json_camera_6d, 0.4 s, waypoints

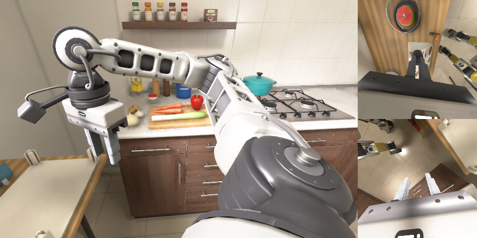R -156 74 356, 0 87 49, -88 -23 41, 41. L -499 219 111, 0 87 49, 100 4 -8, 9. Base. Head -62 29. Camera 1375, 0 -87 -49
{"right": {"position": [-0.156, 0.074, 0.356], "rotation": [-0.469, 0.428, -0.773, -0.883, -0.229, 0.409], "gripper": 0.041}, "left": {"position": [-0.499, 0.219, 0.111], "rotation": [0.093, -0.488, 0.868, 0.996, 0.045, -0.081], "gripper": 0.009}, "base": [0.000, 0.000, 0.000], "head": [-1.083, 0.510]}

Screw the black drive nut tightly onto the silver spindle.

{"right": {"position": [-0.156, 0.074, 0.357], "rotation": [-0.469, 0.428, -0.773, -0.883, -0.229, 0.409], "gripper": 0.041}, "left": {"position": [-0.499, 0.219, 0.111], "rotation": [0.093, -0.487, 0.868, 0.996, 0.045, -0.082], "gripper": 0.000}, "base": [0.007, 0.000, -0.024], "head": [-1.083, 0.510]}
